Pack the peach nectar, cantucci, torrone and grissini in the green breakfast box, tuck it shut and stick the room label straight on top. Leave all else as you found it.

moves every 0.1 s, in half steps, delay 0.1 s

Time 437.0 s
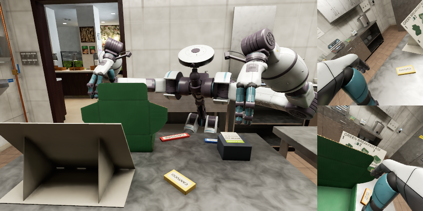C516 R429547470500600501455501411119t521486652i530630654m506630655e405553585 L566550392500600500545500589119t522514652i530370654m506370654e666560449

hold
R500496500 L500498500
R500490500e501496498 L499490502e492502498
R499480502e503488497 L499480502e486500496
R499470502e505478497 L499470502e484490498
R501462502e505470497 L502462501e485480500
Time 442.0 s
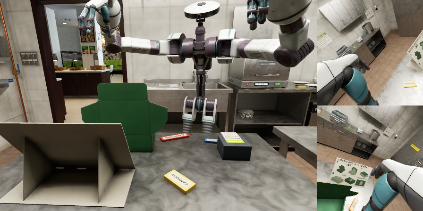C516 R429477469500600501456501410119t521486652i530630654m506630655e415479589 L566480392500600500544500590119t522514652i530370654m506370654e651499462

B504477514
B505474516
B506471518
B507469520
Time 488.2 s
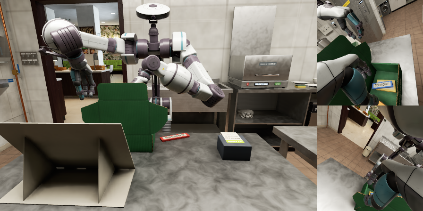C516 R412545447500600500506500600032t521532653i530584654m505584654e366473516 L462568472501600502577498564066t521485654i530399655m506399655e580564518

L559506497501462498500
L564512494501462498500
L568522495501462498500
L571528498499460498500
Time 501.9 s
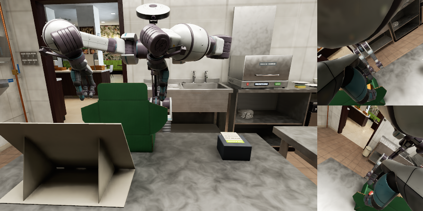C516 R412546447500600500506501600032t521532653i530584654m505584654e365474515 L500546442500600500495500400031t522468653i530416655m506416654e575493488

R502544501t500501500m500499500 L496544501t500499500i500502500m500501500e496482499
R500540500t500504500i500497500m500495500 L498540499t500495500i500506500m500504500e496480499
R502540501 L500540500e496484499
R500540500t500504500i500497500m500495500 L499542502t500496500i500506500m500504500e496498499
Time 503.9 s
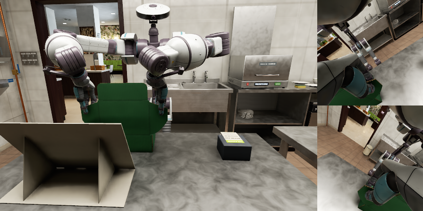C516 R413562448500600500507500600004t521543653i530568654m505567654e366481514 L499563443500600500496500400000t522453653i530435655m506433653e573490488

R503500519501534498500t501510497i500497498m501497499e473500522 L499500518498466501500
R504500522500540500500t502516495i500494497m501495498 L496500522499460502500m500504498
R504498522498542499500t501515495i500493497 L494500521499458502500
R509500521499542498500t501514495m500493497 L494502521499458502500e546500514
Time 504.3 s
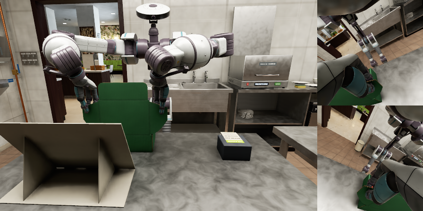C516 R413562451499600499528501596000t522546653i530565653m506567654e361481518 L499563446500600499517499401000t521452653i529436655m506432654e580491490

R509498519499542498500 L492500521499460502500e545496516
R512498518501540498500 L490500522499460502500e545498518
R514498518499542498500 L488500520499458502500e544502520
R516500519499542498500 L488500520499458504500e544502520
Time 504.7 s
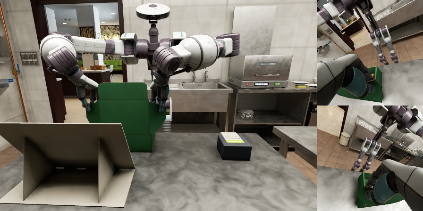C516 R415562455499600499554502584000t522546653i530564653m505566654e354482524 L497563450501600498544498410000t521453653i529436655m506432653e589491493

R516498517499542498500 L487500519499458504500e542502520
R517498515499542496500 L485500519499460504500e540500519
R515498514499542496500e467496537 L486500515499458502500e538498521
R517500515499540498500e470494535 L484502514499458504500e536498520
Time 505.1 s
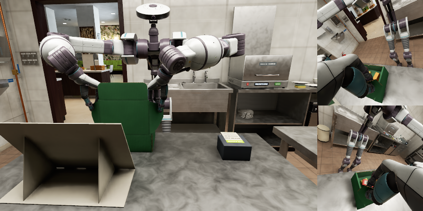C516 R418562458499600498576502565000t522546653i530564653m505565654e347482531 L495563454501600498568498427000t521453653i529435655m506433653e598490497

R517498513499540498500e472494536 L482502514499460504500e534496520
R520502512499540498500 L484502514499460504500e532494519
R518500509499542498500 L482502512499460502500e528492518
R521498508499542498500 L481502509499458504500e526488517
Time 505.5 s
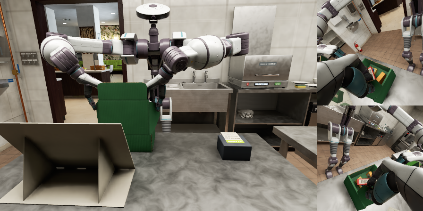C516 R421563461499600498591502540000t522546653i530564653m505565654e342481538 L492563457500600498586498449000t521453653i529435655m506433653e604489501

R519500507499542496500 L479502509499458504500
R521500506497540495500 L479502507497458503500
R520500503497540497500 L480502505497460503500
R521500506494540498500 L481504507495462503500
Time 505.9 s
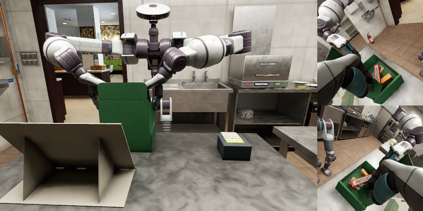C516 R425563462500600497599501512000t522546653i530564653m505565654e338480544 L488563459500600497597499476000t521453653i529435655m506433653e608486503

R518504511490538497500e477486537 L482508512491464504500e512462509
R518508519482532497500 L485512519482468504500e511454511
R514514526474526497500 L489518526474474503500
R510520534469516498500 L493524533470482504500
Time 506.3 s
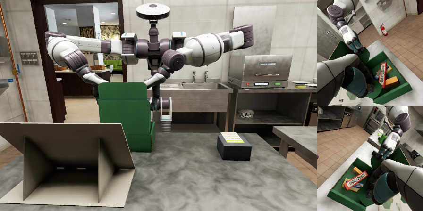C516 R429564464499600492599500486000t522546653i530565653m505565654e334478550 L484564461500600491600500502000t521453653i529436655m506433653e611479505

R505524536465508499500 L499528535465492505500
R503530536463502500500 L501532535464500503500
R503534536462498502500 L503538536462502502500
R501536534462498502500e475542553 L504540532462502502500
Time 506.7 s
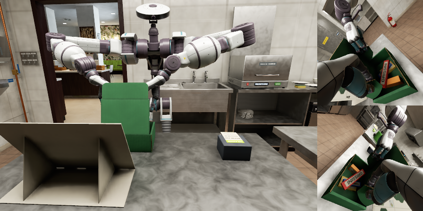C516 R430568470498595469598495478000t522546652i530565653m505565654e328479561 L483568467499595470599505509000t521453653i529436655m506433653e615479509

R500536529464498503500e475560555 L503540528463502500500
R500534525465498501500e479568554 L502540523463502500500
R499534520468498502500 L501538519465502499500
R499534518468498502500 L504538518469502500500
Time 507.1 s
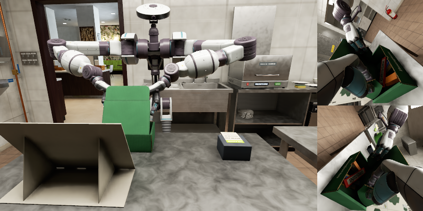C516 R431575475496585447598492481000t522546652i530565653m505565654e324489572 L484575473497585448599508507000t521453653i529435655m506433653e621497513

R500532515470498502500e492552539 L503536513469500500500e508574523
R500536515470498502500t499514495e495550534 L503540513471500500500
R501532513470500502500e496548532 L501538511471500500500
R499532512473500501500 L502538509473500499500
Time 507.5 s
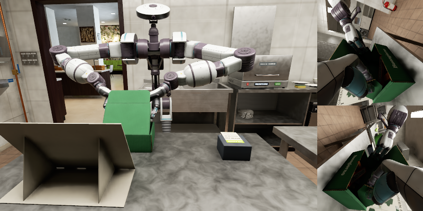C516 R431581478496573431598490484000t522546652i530565653m505564654e322500580 L484581475496573432599510505000t521453653i529435655m506433653e623511517

R500528508477500502500t499514496 L502532507475500500500t502484495i500511496
R500518506483500502500t500506498i500497499m500498499 L503524503482500499500t501492497i500505498m500502499
R501510502t501500500i500501500m500499500 Lt500501500i499500500m500499500
Rt500499500m500501500 Li499500500
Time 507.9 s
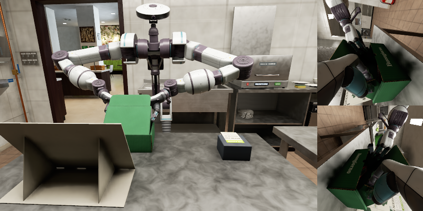C516 R431586480495561421598489485000t522546653i530565653m505565654e322509585 L484586477495562421599512503000t521453653i530435655m506433653e623523522

Ri500501500 Li500499500m500499500
Rt500500499i500501500m500502500 Lt501500500i500499500m500499500
Rt500499499i500502500m500502500 Lt501501500i500498500m500498500
Rt500496499i500506500m500506500 Lt501504500i500494500m500495500
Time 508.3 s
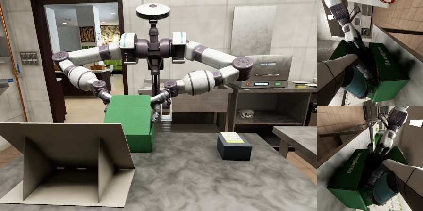C516 R431586480495560420598489485002t522543653i530566653m505566654e322510585 L484586477495560420599511503002t520455654i529434655m506432653e623524522

Rt500490500i500511501m500512500 Lt501508499i501488500m500491501
Rt500489500i500511501m500512500 Lt501511499i501487500m500489501
Rt500491501i500508501m500508501 Lt501510499m500493501
R500500500t500495501 Lt500503500i500496500
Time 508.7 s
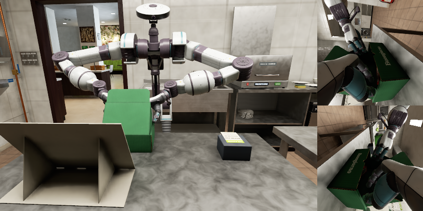C516 R431586480495560420598489485022t521534653i530576654m505577654e322510585 L484586477495560420599511503020t521463653i530423655m506423654e623524522

Rt500499500 Lt500498500
Rt500503500
Rt500505500
Rt500505500
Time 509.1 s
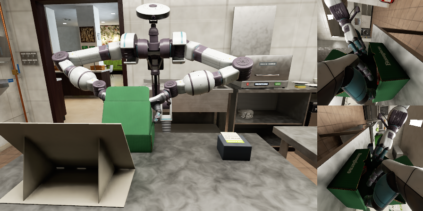C516 R431586480495560420598489485029t521530653i530580655m505580655e322510585 L484586477495560420599511503025t521466653i530420655m506420654e623524522

hold
Rt500502500
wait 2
R501498504i499501500m500501500 L499498504t500501501i500501500
R500484523t500496500i499505500m500504500 L500482525t500498501i500505500m500504500
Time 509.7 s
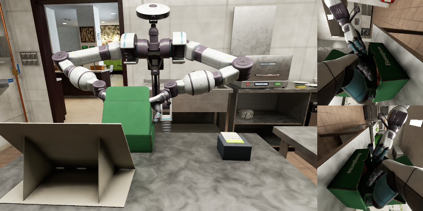C516 R431586480495560420598489485024t521536653i530580655m505580655e322510585 L484586477495560420599511503025t522465653i530420655m506420654e623524522

R499466541t500493500i500508500m500508500 L501464544500502500500t500496500i500506500m500505500
R490446545504498501500t500490500i500510500m500510500 L494442546505506497500t500494500i500506500m500505500e507460489
R480438536508498502500t500489500i500511500m500511500e485454550 L484430537510512494500t500494500i500506500m500505500e497432472
R470434519512498503500t500489500i500511500m500511500e486454550 L475426522513516491500t500495500i500506500m500505500e491418464
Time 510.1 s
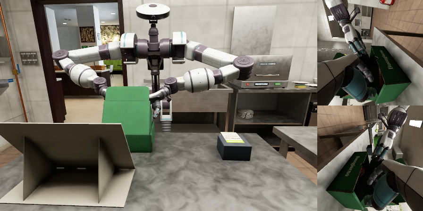C516 R431580486495561421598489486038t521529653i530587655m505587655e320505591 L484580483494561421599511501017t522462653i530425655m506424654e625521522

R466442510514498502500t500492500 L474434512515516492500t500495500i500506500m500505500e489430470
R466444501514498502500 L474438505515516492500t500495500i500506500m500505500e488444474
R468446502514498502500 L476440504515516492500t500495500i500505500m500505500e487452478
R469442500514498504500 L474436503515518492500t500495500m500505500e485450477
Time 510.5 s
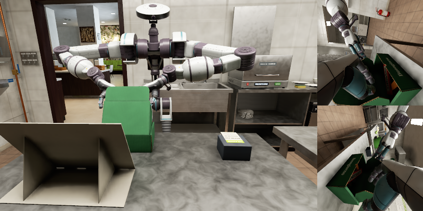C516 R424568489495567426599492486059t521519653i530598655m505598655e318496600 L479567487490568427599505491004t522455654i530432655m506430655e623507517

R465438499515498504500 L472434503515518492500t500495500e483450479
R463438498516498502500 L470436502515518490500t500496498i500504498m500501499e478452475
R460430493518500503500 L469430500516520488500t500491497i500506497m500503498e474442472
R459418483524502504500 L467424499520526487500t501488496i500508497m500504498
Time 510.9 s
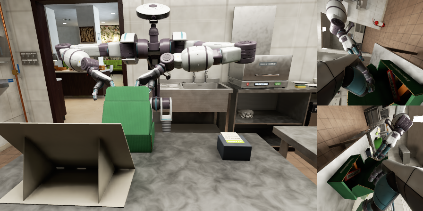C516 R418556490495574433599495487060t521518653i530598655m505598655e317492606 L474555489486575436598500479000t522451654i530435655m506435654e620498512

R461402469530504504500 L466416497520530487500t500495499i500504499m500502500
R472396451532506503500 L469416494520534489500t500498500i500503499m500500501
R484402436532510503500 L473426493520534489500i500502499
R499412419532516503500 L478434490519536491500t500498499m500499500
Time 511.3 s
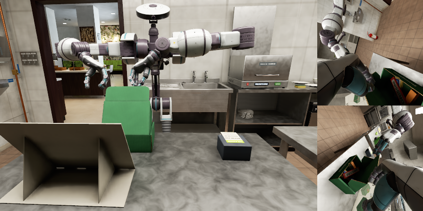C516 R410538485492584447599500485060t521518653i530598655m505598655e317489602 L468539489481584448591495459000t521450653i530435655m506437654e613479507

R515426405534518503500 L482444489519536491500t500498499
R531448394535518501500e545470340 L487454486519538491500
R543478394535516501500e555470343 L488460484517538490500
R554514401532512503500e562480353 L487466486513538489500
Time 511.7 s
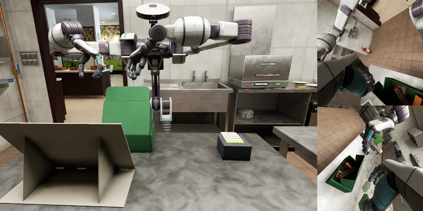C516 R412524469488594469597505476060t521518653i530598655m505598655e323485575 L464528489476590464578496437000t521450653i531435655m506436654e606474503

R561546413531508502500e568496365 L486472490510536486500t501497499i499503499
R561564427528502503500 L484476490507536483500
R560578439524498502500 L486482490505536481500
R557590449522496502500 L486488490504536478500
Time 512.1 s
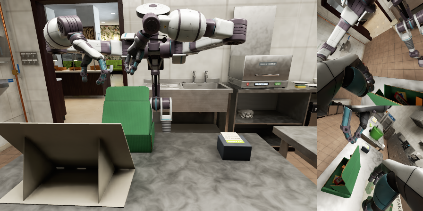C516 R423531452486599492596512473060t521518653i530598655m505598655e335483547 L461521487476594477559495419000t521450653i530435655m506436654e595474497

R558594454520496503500e564528418 L488492491500536477500
R557596459517496505500e564528424 L488494491496534476500e424470475
R556596463515494504500e567534429 L488498492494534476500e425468480
R555596465516494502500e570540434 L488498492492534477500e426468484
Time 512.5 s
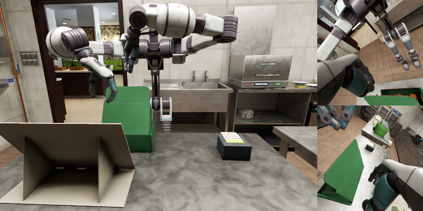C516 R434549443484598507596517478060t521518653i530598655m505598655e349488530 L459519486484597483535489407000t521450653i530435655m506436654e581471491

R554598467516494502500e575542435 L488502492489534478500e429472487
R554600467517494505500e581544437 L489506493487534478500t500498499e433474488
R556598468515494504500e585548440 L492516492487532480500e439480490
R556600470515494506500e589550445 L493532486488526482500e451494491
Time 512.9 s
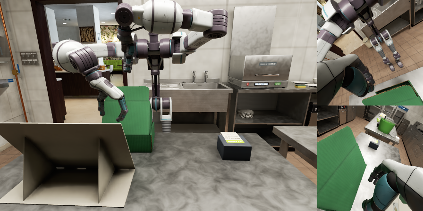C516 R445568437481597518596522485060t521518653i530598655m505598655e364497516 L457519484494598479510480403000t521450653i530435655m506436654e567466489

R549596480513496506500e580548457 L496546482491518487500i500502499e465508493
R537588502509496505500e552542477 L496554484e481520493
R521574522506498502500e518536495 L499546487e493520494
R510556534e494526509 L500526494
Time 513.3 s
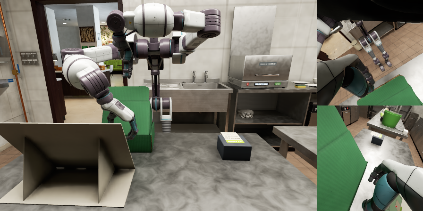C516 R454587433478594527596526491060t521518653i530598655m505598655e379507507 L456527481499597474495474404000t521450653i530435654m506436654e559467487

R502538530
R499516518
L499502502
hold
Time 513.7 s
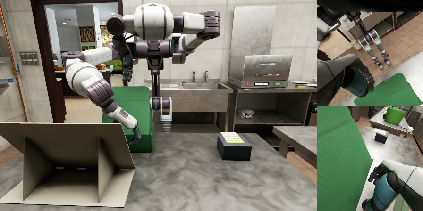C516 R455596439477593528596526491060t521518653i530598655m505598655e378510508 L456530480499596474495474404000t521450652i530435654m506436654e559468487

hold
hold
R500500500
R499500502 L500506500t501497499i500503499
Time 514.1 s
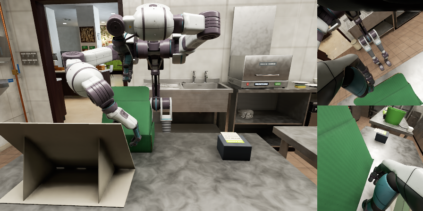C516 R455596439477593528596526491060t521518653i530598655m505598655e378511509 L456531480499597474495474404000t521450652i530435654m506436654e559468487

R501502504 L501522498496500501500
R500502506 L501538498494500500500t501497500
L502540509492500500500
L502534523489500501500
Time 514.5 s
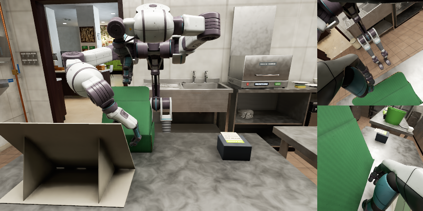C516 R456596440478593528596526491060t521518653i530598655m505598655e377511509 L456534480499596472495472404000t521450653i530435654m506436654e560470487

L501530535487500501500e510496503
R499500502 L501532542487500501500t501497499m500501500e508494502
L501536544487500501500e504498501
L502538540487500501500t500498499i500503499e504502499
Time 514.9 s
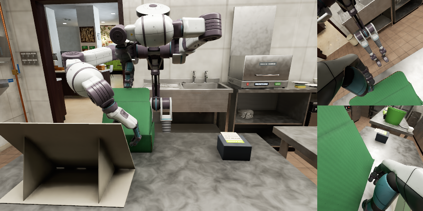C516 R455596440478593528596526491060t521518653i530598655m505598655e377511509 L456541485498593464495464407000t521449653i530435655m506436654e561470487

L501536534487500501500e502502501
L500534529487500501500e500502500
L501536527489500501500t501496499i499507499e496504499
L500538523489500501500
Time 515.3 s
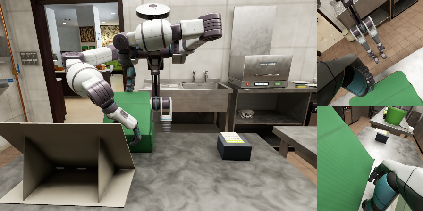C516 R455596440478593528596526491060t521518653i530598655m505598655e377511509 L457547493498589455496455411000t521449653i530435655m505437654e561470487

L500534515489500501500t501495499i499508498
L499528504487500501500
L500528500487500501500
L501530498487500501500
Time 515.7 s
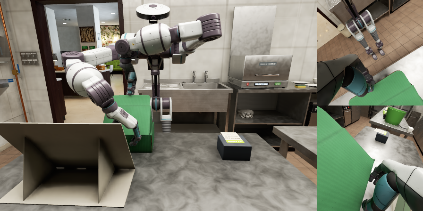C516 R455596439478593528596526491061t521518653i529599655m505598655e377511509 L457554496497585448496448415000t520450653i530437655m505437654e560471486

Ri501498500 L502532494487500501500
Ri502498500 L501534490488500499500
L502536484488500499500
Rt502499500i503497500 L501534480487500501500e492504498
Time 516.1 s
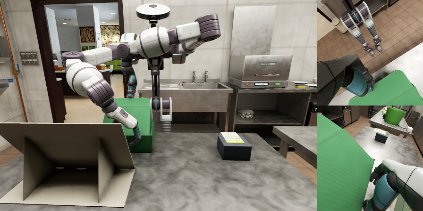C516 R455596439478594527596526490061t520518653i528600654m505598655e377511509 L457558498497581441496441420000t520449653i530437655m505436654e558471486

Rt502499500 L502530478487500501500e494502500
Rt502499500 L501524480487500501500e492500500
Ri502497500 L501522482488500499500
L501524482490500499500
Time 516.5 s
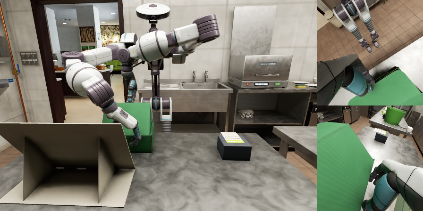C516 R455596439478593528596526490061t521517653i530599654m505598655e377510509 L457564494496575434496434425000t520449653i530437655m505436654e556472486

L500522477489500501500
Rt501501501 L499520475487500501500
Rt500501500 L500520475487500501500
L500520475488500499500t502498500i500500499
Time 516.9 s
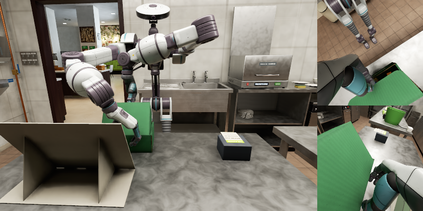C516 R455596439478593528596526490061t522517653i530598654m505598655e377511509 L457568490496570429497428430000t519449653i530437655m505437654e555473485

L499520475489500501500i500501499
L499518475489500501500i500501499
L499516473487500501500i500499499m501500500
L500512475490500499500t502498499m500499500
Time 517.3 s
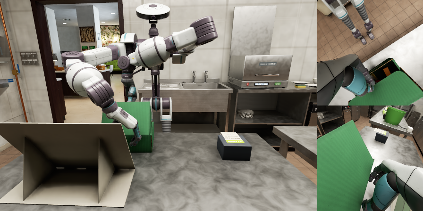C516 R455596439478593528596526490060t522518653i530598655m505598655e377511509 L456571485496564423497423436000t519450653i530438655m505437654e554475485

L500508485
L499496502498500499500t502499499i500497500m500498500
L501480527t502507501i500488502m500490501
Ri500498501 L502464546500500500500t502520501i500478501m500485500e495472503
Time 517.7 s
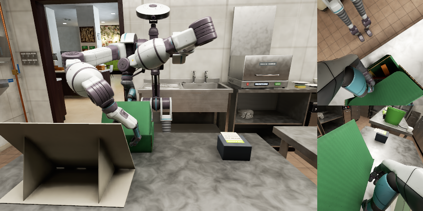C516 R455596439478593528596526490060t522518653i531598655m505598655e377511509 L456572482496560420497420440000t519451653i530438655m506436654e553475485

L502456552504500501500t503522501i500473501m500481500e499468504
Ri500499500 L503450544510500501500t502522499i500479499m500484500
L506446531517500498500t501516498i500488498m500486500
L508440515525500499500t500509499
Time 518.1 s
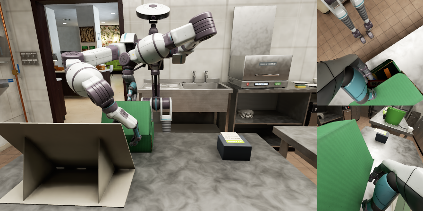C516 R455596440478593528596526491060t522518653i530597655m505598655e377511509 L457564492496562422497421438038t521472654i530413656m506416654e553469486

L510438501532498498500t499500500i500498499m500496500
Ri499500500 L511438489536498497500
L513446476538500498500t500496500
Ri499501500 L511456466537500500500t500498500e534508505
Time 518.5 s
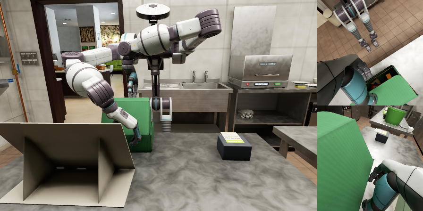C516 R455596440478593528596526491060t522518653i530597655m505598655e377511509 L459553493497576435496435424050t521479653i530408654m506408654e560466487

Ri500501500 L511470453535500499500e524516502
L509480442535500499500e513524499
L511492435534500499500e505534495
L513498429534498499500e498536493
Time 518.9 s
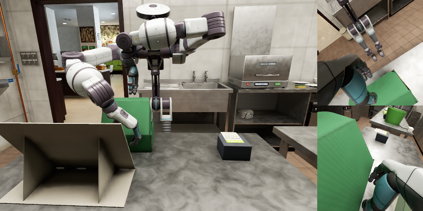C516 R455596440478593528596526491060t522518653i530598655m505598655e377511509 L461546486497590456495456410048t521477653i530408655m506408654e566469488

L512500426532500498500e488534492
L509500436527500499500e481528495
L506502464515500498500
hold
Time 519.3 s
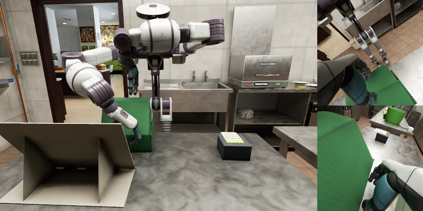C516 R455596439478593528596526491060t522518653i530598655m505598655e377511509 L463546473498597477495477403048t521477653i530408655m506408654e564476486

L499500502
hold
hold
hold
